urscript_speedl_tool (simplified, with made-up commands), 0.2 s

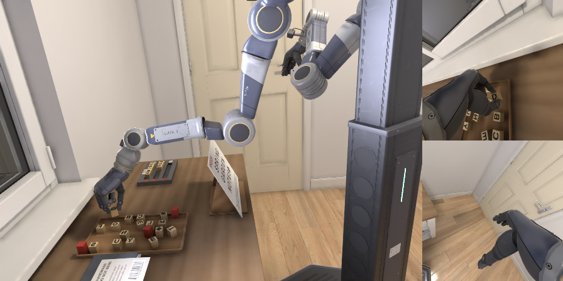R 327 216 1304, 0 100 0, -46 0 89, 96, tips 15 -12 123, 21 106 124, 4 106 125, -13 107 122, -28 104 102. L -358 491 816, 0 100 0, 90 0 43, 7, tips 15 -30 124, 16 -60 125, 6 -44 69, -10 -40 61, -21 -40 55. Base. Camera 550, -4 34 94, 99 10 0

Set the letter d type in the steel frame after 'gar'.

right: speedl(in_tool([0.000, 0.000, 0.000, 0.00, 0.00, 0.00]), a=5)
right: rq_move(0)
right: set_thumb([0.000, 0.000, 0.000])
right: set_index([0.000, 0.000, 0.000])
right: set_middle([0.000, 0.000, 0.000])
right: set_ring([0.000, 0.000, 0.000])
right: set_little([0.000, 0.000, 0.000])
left: speedl(in_tool([-0.068, 0.030, -0.041, -0.01, 0.00, -1.49]), a=5)
left: rq_move(255)
left: set_thumb([0.000, 0.000, 0.000])
left: set_index([0.000, 0.000, 0.000])
left: set_middle([0.000, -0.001, -0.013])
left: set_ring([0.000, 0.000, -0.008])
left: set_little([0.000, -0.003, -0.007])
set_base([0.000, 0.000, 0.00])
